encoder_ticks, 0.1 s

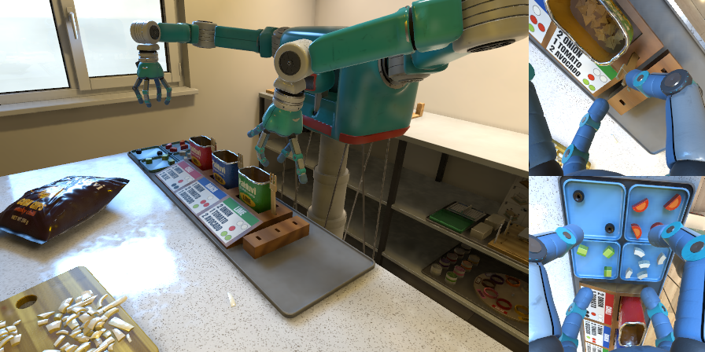R joints 78 65 -67 86 95 -92 -109, 517 -338 194, 0 0 -100, -83 55 0, 73, tips 0 -44 123, 42 0 123, 0 42 123, -42 0 123. L joints 95 80 -95 123 -76 60 -116, 396 258 175, 8 -22 -97, -99 -13 -5, 26, tips 0 20 123, 95 0 110, 0 -19 123, -96 0 109. Torso joints 544. Base. Camera 741 835 449, -44 -79 -42, -88 48 2
2937,2784,1280,3022,3124,1000,809,73,0,-44,123,42,0,123,0,42,123,-42,0,123,3131,2962,962,3446,1179,2730,730,26,0,20,123,95,0,110,0,-19,123,-96,0,109,544,0,0,2048

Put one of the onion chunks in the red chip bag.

2937,2784,1280,3023,3124,1000,809,77,0,-44,124,44,0,124,0,44,123,-44,0,124,3152,2969,974,3443,1203,2766,742,32,0,22,123,97,0,108,0,-23,123,-96,0,109,544,0,0,2048
